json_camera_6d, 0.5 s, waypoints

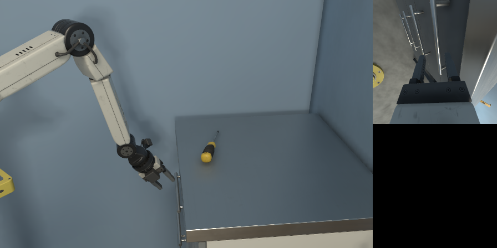R -67 180 1167, 55 63 55, 82 -54 -20, 38. Camera 1464, -2 -90 -44
{"arm": {"position": [-0.067, 0.180, 1.167], "rotation": [-0.170, -0.556, 0.814, 0.816, -0.542, -0.200], "gripper": 0.038}}

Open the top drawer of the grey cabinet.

{"arm": {"position": [-0.029, 0.215, 1.197], "rotation": [-0.167, -0.558, 0.813, 0.816, -0.541, -0.204], "gripper": 0.038}}
